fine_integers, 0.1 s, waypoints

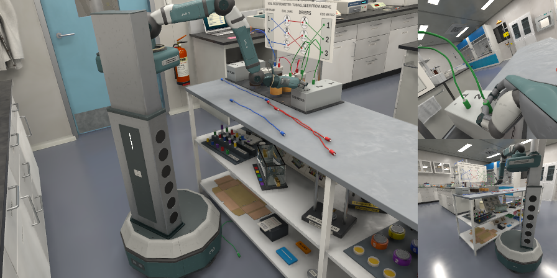R 480 -552 912, 87 -26 -41, -27 -96 4, 1, tips 20 35 105, 18 57 107, 6 45 63. Base. Camera -1040 -1137 1437, 71 55 -44, 58 -81 -8
48045,-55158,91201,24780,-3072,15933,95,2028,3515,10544,1849,5710,10744,617,4510,6317,0,0,0

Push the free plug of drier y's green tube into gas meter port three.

47777,-54937,90226,25972,-2501,14271,56,2012,4912,9948,2159,4151,9768,614,4410,6443,-1,0,-6
